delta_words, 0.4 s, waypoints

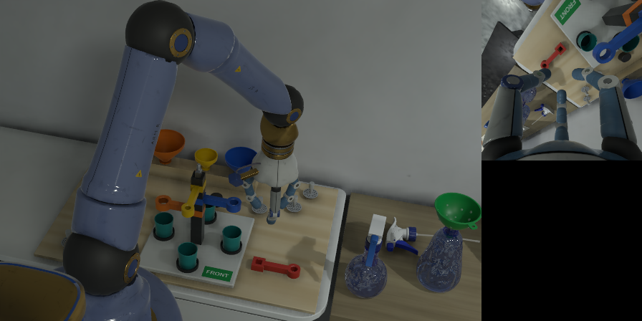R 107 967 1080, -1 100 5, -6 -5 100, 39, tips 0 -28 147, 24 14 147, -24 14 147. Base. Camera 1140, 3 62 78, 100 -5 0

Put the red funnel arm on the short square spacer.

R right 49 down 82 near 18 tipnear 2 cw 39t500500500i500500500m500500500 B500500500
